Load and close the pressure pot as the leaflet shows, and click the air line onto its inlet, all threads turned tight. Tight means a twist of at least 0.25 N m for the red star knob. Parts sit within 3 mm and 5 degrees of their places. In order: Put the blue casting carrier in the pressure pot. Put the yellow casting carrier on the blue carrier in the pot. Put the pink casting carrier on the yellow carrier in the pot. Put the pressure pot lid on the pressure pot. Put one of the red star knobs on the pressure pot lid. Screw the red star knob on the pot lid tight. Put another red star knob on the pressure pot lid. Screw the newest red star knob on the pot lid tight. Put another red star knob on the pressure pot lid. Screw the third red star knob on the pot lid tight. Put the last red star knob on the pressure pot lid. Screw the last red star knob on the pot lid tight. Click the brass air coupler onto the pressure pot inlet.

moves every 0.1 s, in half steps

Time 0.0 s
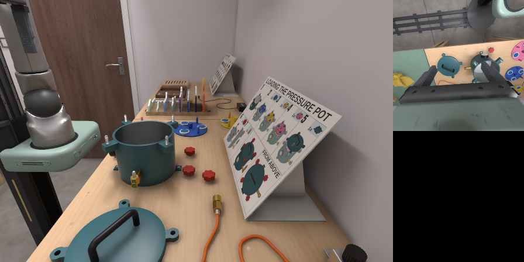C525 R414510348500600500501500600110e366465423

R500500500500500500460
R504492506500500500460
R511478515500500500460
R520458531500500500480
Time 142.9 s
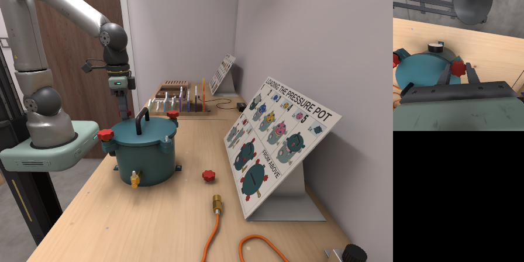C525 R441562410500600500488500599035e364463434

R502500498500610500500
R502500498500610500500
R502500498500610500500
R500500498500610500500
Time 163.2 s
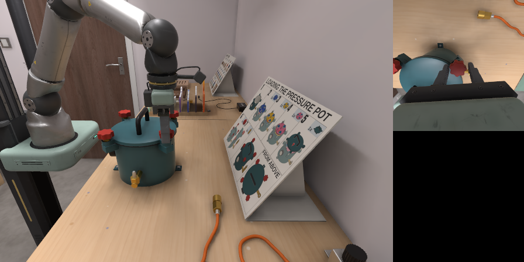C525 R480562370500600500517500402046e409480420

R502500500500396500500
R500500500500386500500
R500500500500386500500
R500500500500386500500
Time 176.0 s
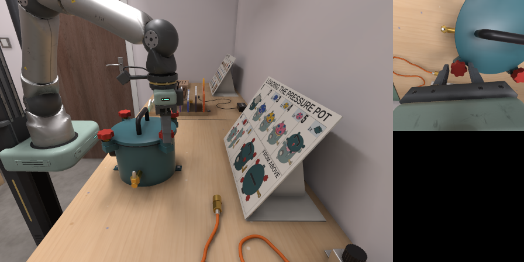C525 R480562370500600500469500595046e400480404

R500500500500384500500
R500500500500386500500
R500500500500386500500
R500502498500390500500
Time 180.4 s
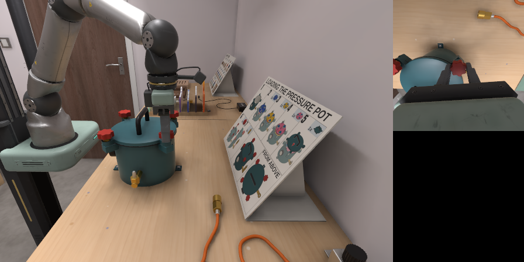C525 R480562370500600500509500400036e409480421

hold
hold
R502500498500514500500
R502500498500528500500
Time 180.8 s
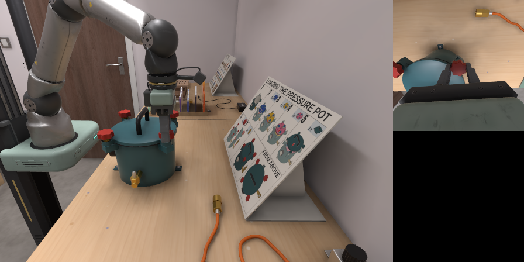C525 R480562370500600500502500400036e410480422

R502500498500528500500
R502500498500526500500
R502500498500522500500
R502500498500516500500
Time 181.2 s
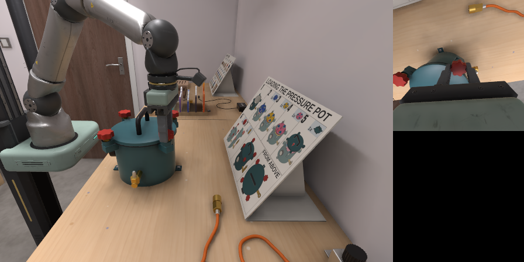C525 R480562370500600500485501401035e410481423

R500500498500510500500
hold
hold
R500500498500504500517
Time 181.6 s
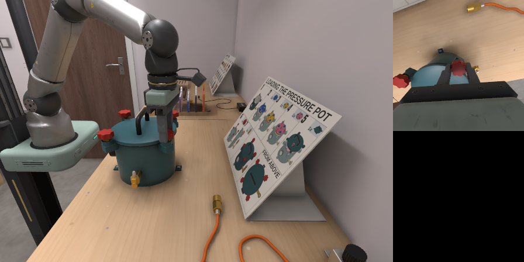C525 R480562370500600500482501402035e410481423

hold
R500500498500504500500
hold
R500492502
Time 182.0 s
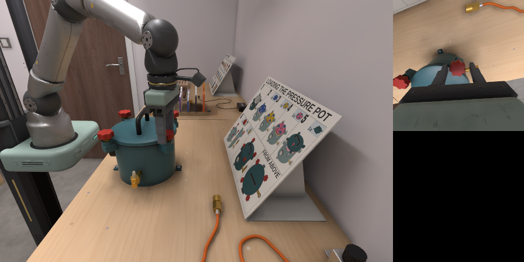C525 R480562370500600500480500402052e410481423

R500480502
R500466500
R502454500
R500454500
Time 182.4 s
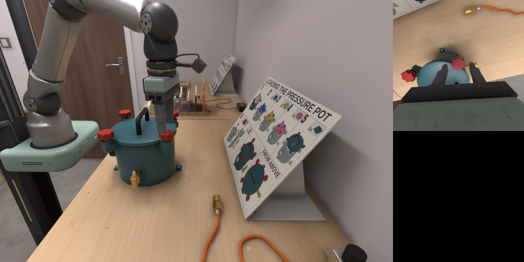C525 R480554370500600500480500402052e409480423

R500464500
R500478500
hold
hold
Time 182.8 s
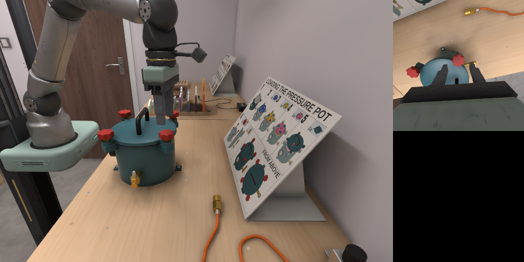C525 R480550370500600500480500402052e408479423

hold
B500496500
B500484500
B500468500
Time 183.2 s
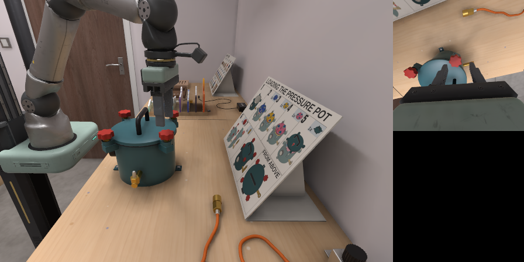C525 R480550368500600500480500402052e408479420

B501456500
R500500496 B501450501
B500452501
B500461500
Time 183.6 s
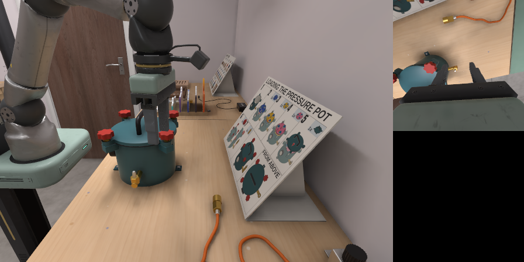C525 R480550344500600501480501402052e408479400

B500475500
hold
hold
hold
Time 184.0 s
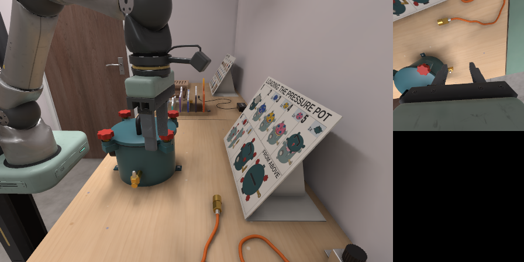C525 R480550341500600500480501402052e408479393

hold
hold
hold
R508510500502488496489
R520522501506474492500
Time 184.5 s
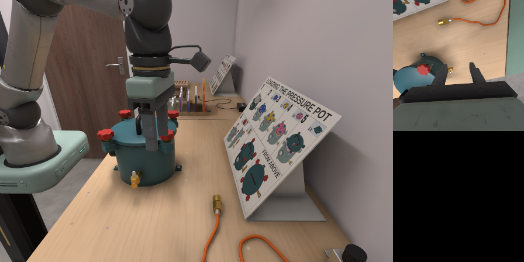C525 R481550341501600501484501401044e408479393

R532534502509458488500
R542546504513442483500
R548554504515434481500
R552556503515430479500
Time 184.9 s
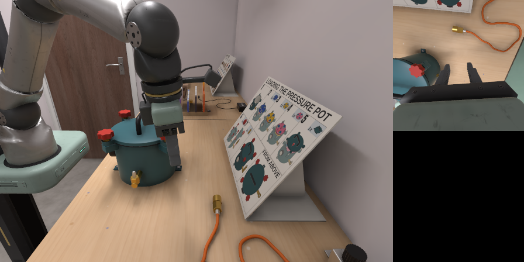C525 R490560341510599513526510404041e412484386

R552556503515428477500
R550556504517426477500
R550556506517426479500
R548558506517428479500
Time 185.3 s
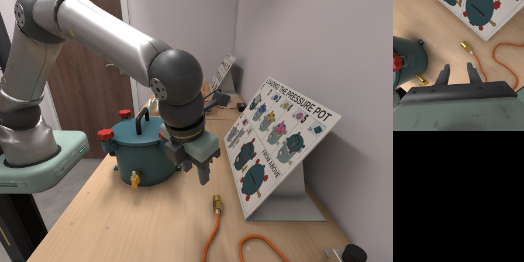C525 R501573342513594531575511435041e421497373

R544556506517428477500
R538552504515430479500
R532550506513442483500
R526550507509458488500
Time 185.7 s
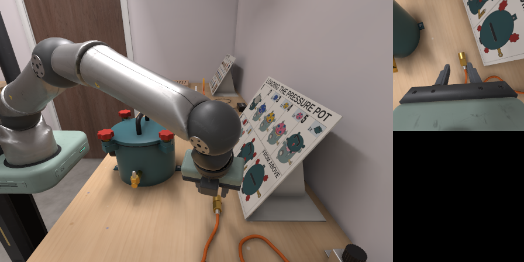C525 R510585343506588547598503482041e430518362

R518542507506478492500
R510532506
R504516504
R502506502500500500500
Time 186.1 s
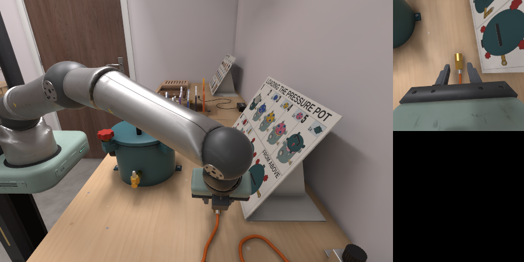C525 R513592344504586550600500492041e433527360

hold
hold
R500514504
R500528508
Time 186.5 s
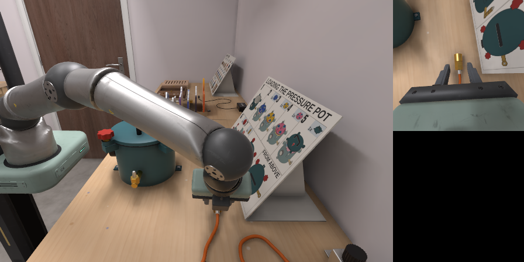C525 R513593345504587550600500492041e433527360

R502532510
R500528508
R500518504
hold
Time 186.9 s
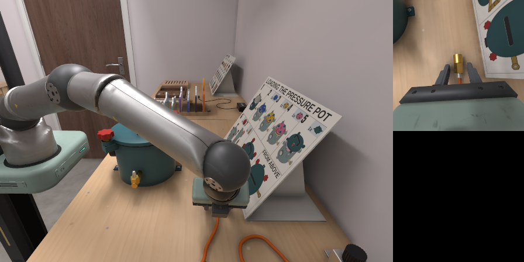C525 R513599346504586550600500492041e434528361

hold
hold
R500500500500500500460
R500500500500500500460
R500500500500500500478
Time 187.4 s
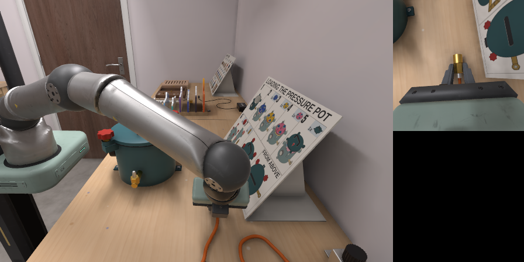C525 R513599346504587550600500492021e434528361

hold
R498490500
R496474500
R490460500498496496500
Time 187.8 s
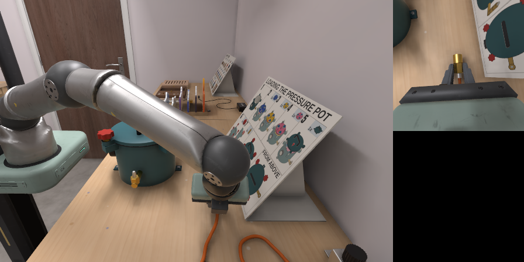C525 R512595346504587550600500492021e434526361

R482454503493488488500
R474456503489478479500
R472466503485468471500
R472478501482464467500
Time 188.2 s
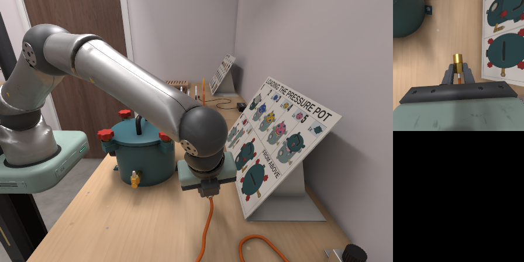C525 R507587347512590543597481513021e426510364

R468482504482464465500
R464482504484464465500
R464482504484462465500
R464484504482462465500
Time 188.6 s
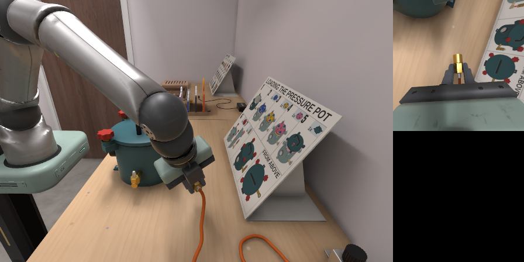C525 R499584348526590536581460543021e413494365

R464482506482464465500
R464482506482464467500
R464482506484462467500
R464482508484462465500
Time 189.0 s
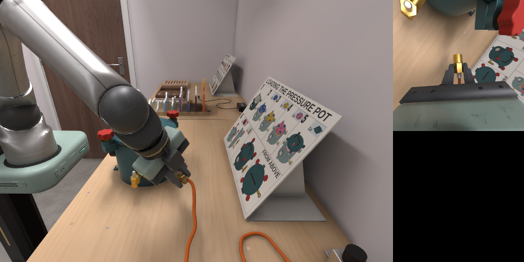C525 R492580349538586533557450566021e400485365

R464482508484464465500
R464482508482464465500
R464482508482462465500e435486479
R462480508484462465500
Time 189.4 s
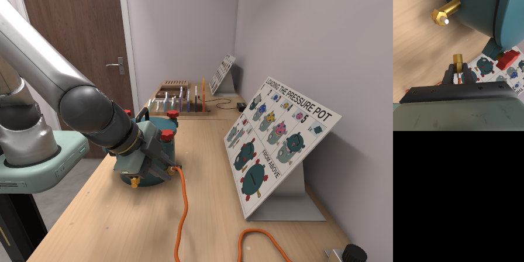C525 R483576351552578535516451585021e386480362

R462480508484462465500
R464480510482462465500
R462480508482464465500
R462480508484464463500
